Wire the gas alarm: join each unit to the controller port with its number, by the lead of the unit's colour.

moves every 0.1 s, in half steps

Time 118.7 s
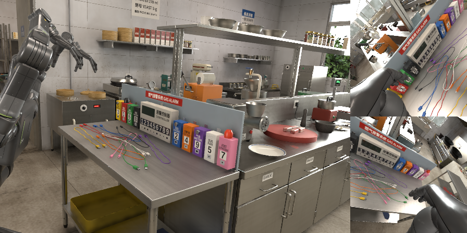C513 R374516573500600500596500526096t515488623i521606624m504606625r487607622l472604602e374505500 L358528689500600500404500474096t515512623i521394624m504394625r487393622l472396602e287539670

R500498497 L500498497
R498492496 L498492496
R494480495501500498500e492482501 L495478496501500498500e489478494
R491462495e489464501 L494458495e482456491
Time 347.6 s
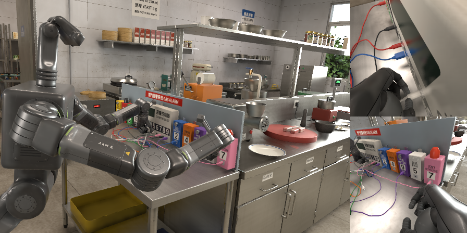C513 R526598518443574534552501586010t518529606i517565608m507543574r490540566l479540559e486576428 L467622672554584498559461429000t516464606i518443609m507455562r490457556l478458551e402594602

hold
L500496500t504480487i505520486
L498496499t501493496i501508496
Lt500501500i500499500
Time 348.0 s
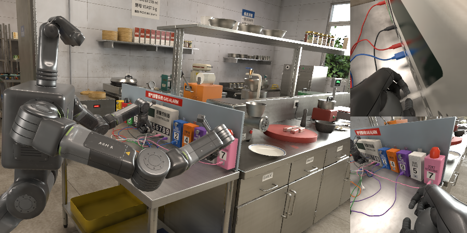C513 R526598518443574534552501585010t518529606i517565608m507543574r490540566l479540559e486576428 L467622672554584498559461429000t516465606i518443609m507455562r490457556l478458551e401594602

Lt500501500
L501500498502500497500t500502500i500498500
L504502498505498494500t500502500i500498500
L504502498506498492500t500506500i499493499m500500502r500501501l500501501
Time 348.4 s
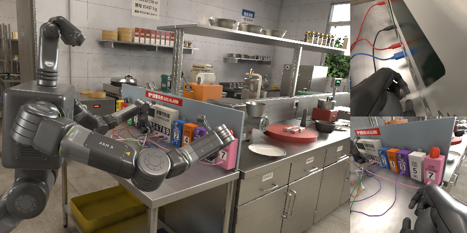C513 R526598518443574534552501585010t518529606i517565608m507543574r490540566l479540559e486576428 L468622672555583499558461429004t516467606i518441609m507455562r490457556l478458551e400595602

L504500501507498490500t501508501i499492499m500501506r500500503l500500503
L504500501509498492500t501505500i499495499m500502507r500501504l500501504
L504500501508498493500t501499500i500499500m500501507
L501500498504498495500i500501500m499500505r500503504l501503504
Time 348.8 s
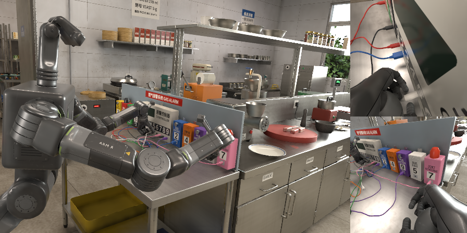C513 R526598518443574534552501586010t518529606i517565608m507543574r490540566l479540559e486576428 L469623673560580505557461428012t517472607i517434608m507457571r490458560l478460555e399598600

Lm499499504r500502504l501502503
Lr500502503l501501503
Lm500500502r500500502
Lm500500502r500500502
Ll500500501
Lr500499501
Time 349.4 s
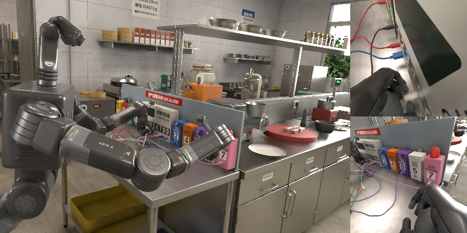C513 R526598518443574534552501586010t518529606i517565608m507543574r490540566l479540559e486576428 L469623673561579505557461428010t517471607i517435608m506457574r490460566l478461560e399598600

Lm500499502
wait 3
L496488499
L487472500
L472452494m501500500
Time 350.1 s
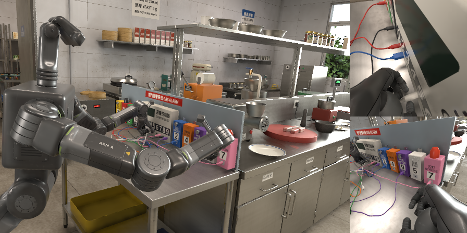C513 R526598518443574534552501586010t518529606i517565608m507543574r490540566l479540559e486576428 L468621673560579505557461428011t517471607i517435608m506456575r490460566l478461560e398598601

L454436477503502500500m500500499
L448436465506514499500e440504506
L453450466510536497500
L465470473512554497500
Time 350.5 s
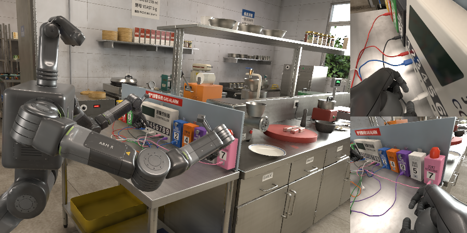C513 R526598518443574534552501586010t518529606i517565608m507543574r490540566l479540559e486576428 L461612669561579504553462424010t517471607i517435608m506456575r490460566l478461560e388598602

L476484482515562497500
L483490487517564498500
L486494489517564498500
L487496490517564498500
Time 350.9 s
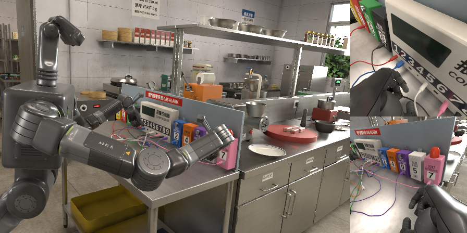C513 R526598518443574534552501585010t518529606i517565608m507543574r490540566l479540559e486576428 L456609665560579485513471405010t517471607i517435608m506456575r490460566l478461560e378599601

L489496491515562497500
L492498491516562495500
L493498492516562495500
L493500492518562496500
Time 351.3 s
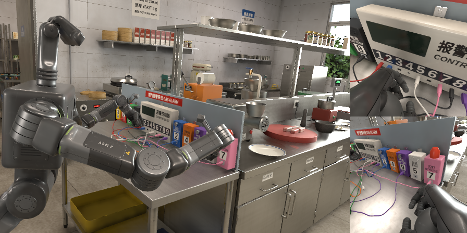C513 R526598518443574534552501586010t518529606i517565608m507543574r490540566l479540559e486576428 L455609664553580471478480404010t517471607i517435608m506456575r490460566l478461560e373598602

L493498492517564498500
L492500491517564498500
L493500490517564498500
L493500490516562495500
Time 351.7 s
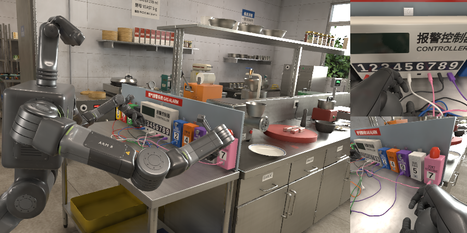C513 R526598518443574534552501585010t518529606i517565608m507543574r490540566l479540559e486576428 L453610662539583459437491423010t517471607i517435608m506456575r490460566l478461560e373594604

L496500489516562495500
L495498491515554497500
L496498492511542499500
L495496494508528499500
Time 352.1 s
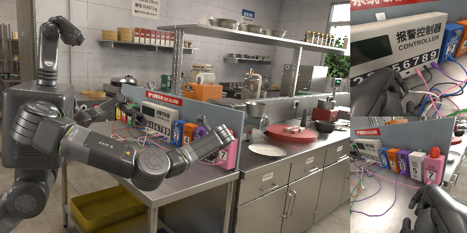C513 R526598518443574534552501585010t518529606i517565608m507543574r490540566l479540559e486576428 L452610660525586456414499449010t517471607i517435608m506456575r490460566l478461560e377588608

hold
hold
hold
hold
B500493500
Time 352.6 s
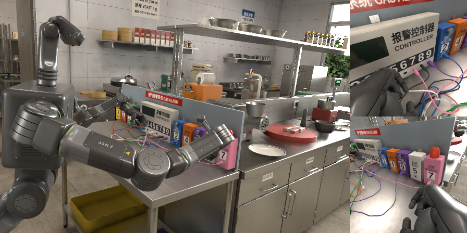C513 R526598518443574534552501586010t518529606i517565608m507543574r490540566l479540559e486576428 L451610660523587456411500455010t517471607i517435608m506456575r490460566l478461560e378587609

B500481500
B501467500
B501455499
B501445499
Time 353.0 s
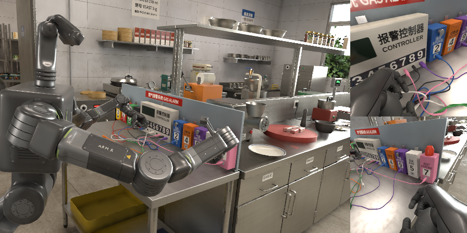C513 R529598507443575534552501585010t518529606i517565608m507543574r490540566l479540559e489576416 L454610649523587456411500455010t517471607i517435608m506456575r490460566l478461560e381588597

B501438499
B501434499
B501435499
B501438499
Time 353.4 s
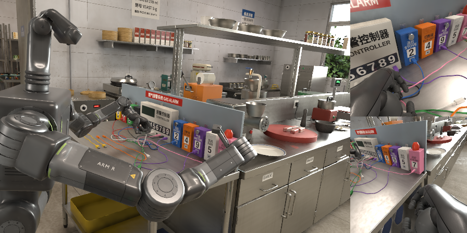C513 R536598480443574535552501585010t518529606i517565608m507543574r490540566l479540559e496576390 L462610623523587456411500455010t517471607i517435608m506456575r490460566l478461560e388588572

B501444499
B500453499
B500465500
B500478500
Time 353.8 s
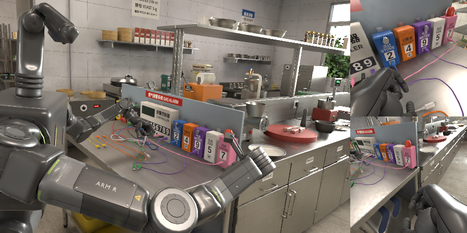C513 R541598460443574535552500585010t518529606i517565608m507543574r490540566l479540559e500576371 L467610603523587456411500455010t517471607i517435608m506456575r490460566l478461560e393587552

B501491500
hold
hold
hold
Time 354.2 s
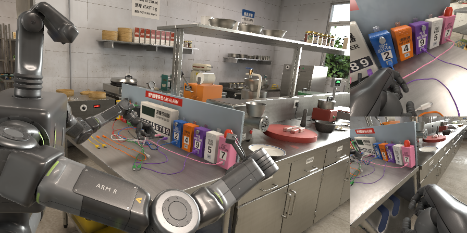C513 R542598459443574534552501585010t518529606i517565608m507543574r490540566l479540559e501576369 L468611602523587456411500455010t517471607i517435608m506456575r490460566l478461560e394587550

hold
hold
hold
hold
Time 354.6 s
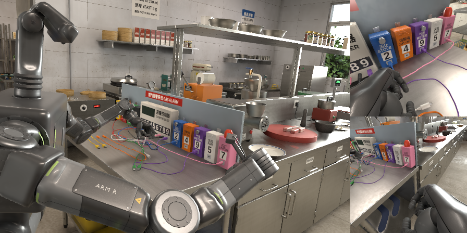C513 R542598458443574535552501585010t518529606i517565608m507543574r490540566l479540559e501576369 L468610601523587456411500455010t517471607i517435608m506456575r490460566l478461560e394588550

hold
hold
hold
L499500494i500501500
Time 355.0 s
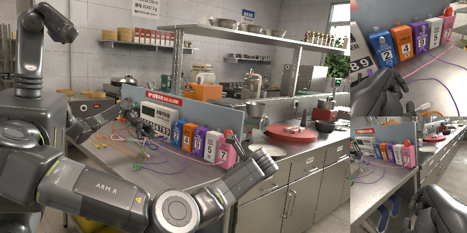C513 R542598458443574535552501585010t518529606i517565608m507543574r490540566l479540559e501576369 L468610601523587456411500455010t517471607i517435608m506456575r490460566l478461560e394588550

L504516485t501498499i501503499
L510538475t501494497i501506497m500500497r500500498l501499498
L516562462t500499500i500501500m500501500r500500501l501500500
L520574457m500500501r500500501
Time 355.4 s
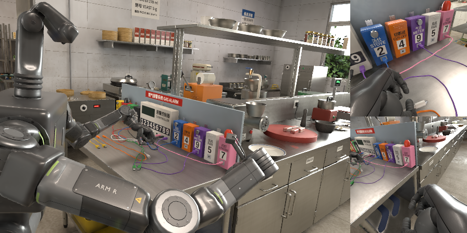C513 R542598458443574535552501585010t518529606i517565608m507543574r490540566l479540559e501576369 L470619596522587456411500455005t518468605i518438607m506457573r490460566l479461559e393592547

L518572461l500500501
L512562471i500499500
L505548484t500501500
L502534491
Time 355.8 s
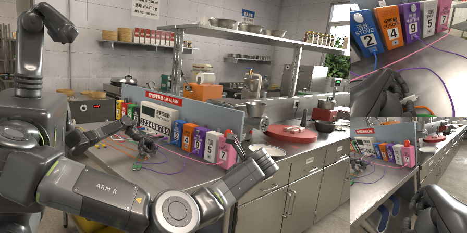C513 R542598458443574535552501585010t518529606i517565608m507543574r490540566l479540559e501576369 L472631592523587456411500455008t517469606i518437608m506456574r490460566l479461560e393599543

L499520494
hold
hold
Lt499501502
hold
